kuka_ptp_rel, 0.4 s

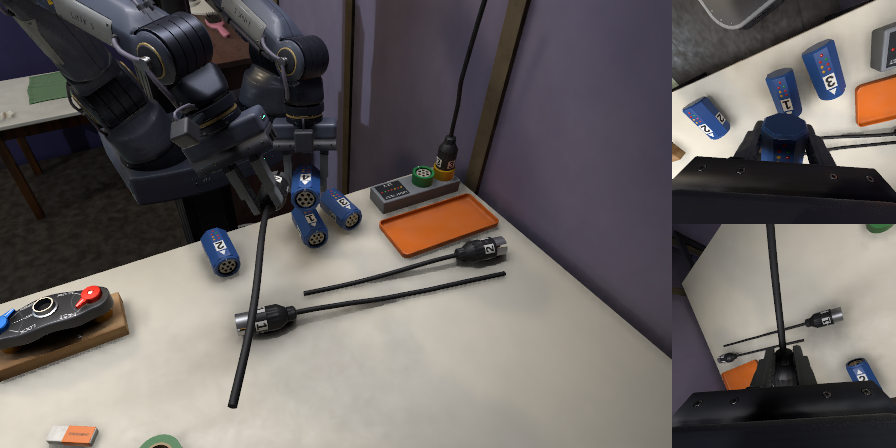R joints -5 26 12 84 -22 50 56, 585 -127 238, 41 22 -88, -48 -77 -42, 23. L joints -75 61 -76 101 -127 -58 -51, 466 17 131, 20 -13 -97, 58 82 1, 50. Torso joints 464. Camera 1047 -342 646, -60 44 -67, 59 81 1

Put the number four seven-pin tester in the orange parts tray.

R: PTP_REL {A1 -8.66, A2 -1.94, A3 -5.79, A4 9.20, A5 -5.14, A6 -11.56, A7 21.79}
R: GRIP(0.0)
L: PTP_REL {A1 3.82, A2 -9.21, A3 -0.97, A4 1.39, A5 -4.00, A6 -1.07, A7 -18.61}
L: GRIP(40.6)
